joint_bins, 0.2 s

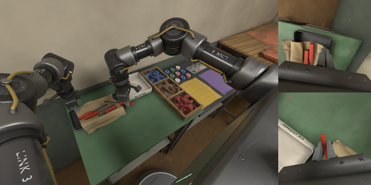R joints 99 -4 -118 75 -73 22 122, 531 -56 50, -13 -12 -98, -71 71 0, 14. L joints 95 9 -121 54 -68 21 44, 659 191 46, 0 0 -100, 100 -8 0, 2. Torso joints 750. Base. Camera 161 175 615, 52 -43 -74, -60 -80 5

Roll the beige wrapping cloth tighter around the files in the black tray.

131 132 131 137 133 121 125 17 128 128 128 128 128 128 128 8 128 128 128 128
